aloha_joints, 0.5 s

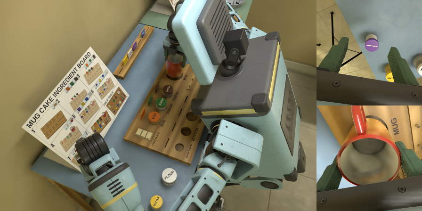R joints 139 47 -86 127 -72 95 0, 390 -175 118, 1 0 -100, -99 14 -1, 80. L joints 131 80 -74 111 100 -112 -3, 414 447 146, 0 0 -100, -59 -81 0, 64. Torso joints 321. Base. Camera 143 640 941, 22 -54 -81, -93 -37 -1
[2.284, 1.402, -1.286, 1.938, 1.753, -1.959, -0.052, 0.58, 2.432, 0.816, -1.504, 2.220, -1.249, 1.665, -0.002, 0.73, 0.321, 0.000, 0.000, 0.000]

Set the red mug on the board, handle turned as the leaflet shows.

[2.284, 1.403, -1.286, 1.939, 1.753, -1.959, -0.052, 0.58, 2.410, 0.814, -1.492, 2.227, -1.259, 1.671, -0.120, 0.63, 0.321, 0.000, 0.000, 0.000]
